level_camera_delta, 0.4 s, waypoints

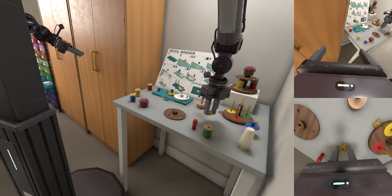R 294 296 553, -1 100 0, 97 1 22, 26. L -399 120 898, 84 49 22, 30 -8 -95, 110. Base. Camera 347, 2 40 92, 100 -5 0

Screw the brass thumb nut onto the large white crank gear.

R448482632500490500474 L500500500500500500500 B500500500
